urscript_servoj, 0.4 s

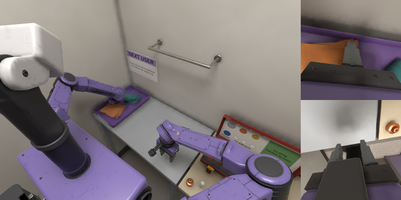R joints 97 37 70 125 60 88 -113, 360 -77 902, 0 0 -100, -9 -100 0, 47. L joints 102 51 35 82 -93 -80 -28, 525 535 827, 6 65 -75, 100 -9 0, 0. Torso joints 768. Base. Camera 34 -278 1638, 56 48 -68, 60 -80 -7
servoj([1.6962, 0.6383, 1.2235, 2.1775, 1.0503, 1.5362, -1.9667]) # right
rq_move(127) # right
servoj([1.7884, 0.8904, 0.6167, 1.4369, -1.6151, -1.3955, -0.4859]) # left
rq_move(255) # left
set_torso([0.768])
set_base([0.000, 0.000, 0.0000])

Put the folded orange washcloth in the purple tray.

servoj([1.6961, 0.6369, 1.2239, 2.1760, 1.0510, 1.5367, -1.9671]) # right
servoj([1.8033, 0.9031, 0.6170, 1.4481, -1.6150, -1.3982, -0.5084]) # left
rq_move(254) # left
set_base([0.000, 0.000, -0.0002])
